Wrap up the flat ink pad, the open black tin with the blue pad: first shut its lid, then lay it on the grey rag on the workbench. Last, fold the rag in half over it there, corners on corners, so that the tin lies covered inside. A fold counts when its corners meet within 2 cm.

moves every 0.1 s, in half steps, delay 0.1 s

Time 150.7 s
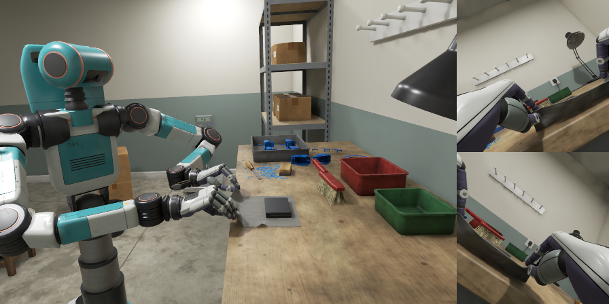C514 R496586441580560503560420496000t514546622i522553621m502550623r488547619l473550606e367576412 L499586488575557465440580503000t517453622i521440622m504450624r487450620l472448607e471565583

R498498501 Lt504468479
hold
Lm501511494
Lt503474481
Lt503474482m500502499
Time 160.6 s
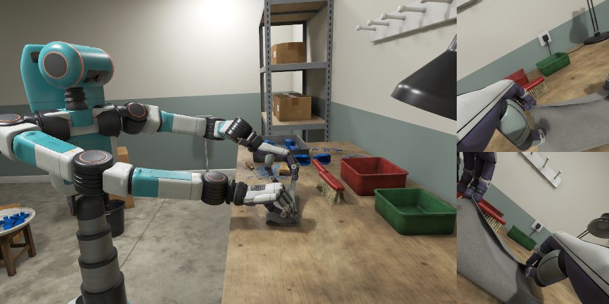C514 R535590441564577493575436485000t515541623i521554621m504550624r487548619l473554607e406554441 L539580485522594475403524505046t514483622i521422623m504422623r488421619l472420607e480551577

Rt500502499i500497499
R498496501i500496499l500506501
R496488501i500496499 L495500504500510500500
R494476500500498500500i500495499 L490498507499520498500
R486458502t500504499i500499500e489468462 L480488510499514496500
R478446504t501517493i499493498m501494497e482464451 L469480509498504492500
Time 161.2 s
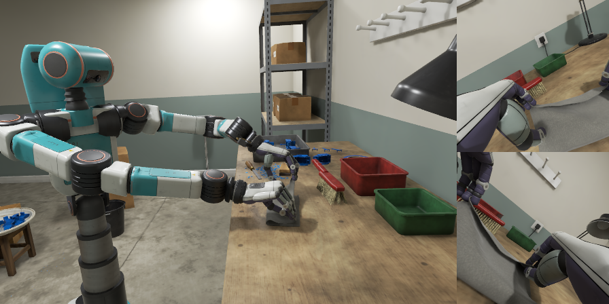C514 R534586441564577494575436486000t515540623i522553620m504549624r487548619l472561608e405550436 L538580486521594473404525513046t515483622i521422623m504422623r488421619l472420607e478547582

R468440503t503529485i498486495m501490495l500499500e473470443 L459476508499500488500
R461440503t505537477i498481491m501487493 L453474510497500484500
R456446505 L448478509497500482500
R452456508m502489494l500499500 L448484509497500482500
R452474508l500499500 L450494508498500486500
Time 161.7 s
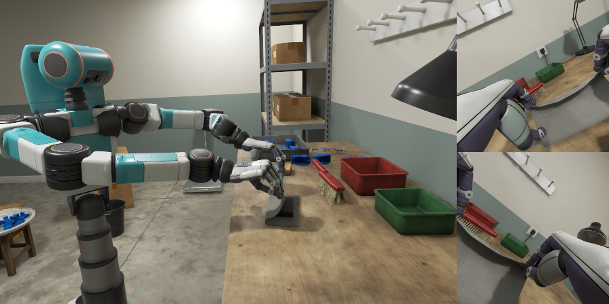C514 R524571442564577494575436486000t516542622i521553620m505549624r487547619l472560608e396543421 L526573488533590471408538513046t515483622i521422623m504422623r488421619l472420607e475541588

R454490507m500488493l500498500 L457502509499500490500
R464508506 L464516506
R474524505l501498500 L474526505
R490532503l501498500e493518498 L490530503502500508500
R506532500e505514509 L506528500503500516500
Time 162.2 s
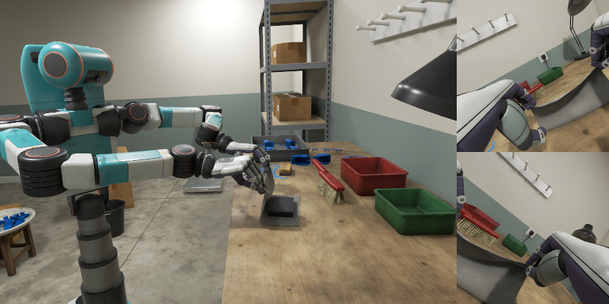C514 R515572444564577494575436486000t516542622i521553621m505548623r487547619l473557608e390546416 L517577490538588471411543513046t515483622i521422623m504422623r488421619l472420607e474540590

R524530495499500504500 L524520495503500524500
R540526493500500508500l500499500 L540514493505500530500
R547522490502500508500 L548514492506500534500
R548524492502500508500l500499500e537506548 L550516492506500536500
R543524491500500508500l500499500e536508550 L545516491504500534500
